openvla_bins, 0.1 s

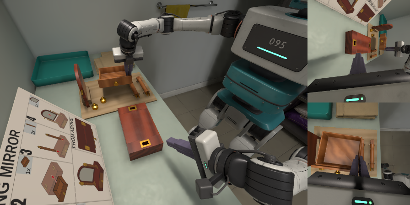R -135 -155 757, -15 44 89, 95 -18 24, 5. L 58 129 458, -52 -1 86, -34 -92 -22, 0. Base. Camera 1367, 6 -71 -70

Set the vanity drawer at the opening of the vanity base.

142 127 116 126 108 105 0 128 128 128 128 128 128 0 128 128 128
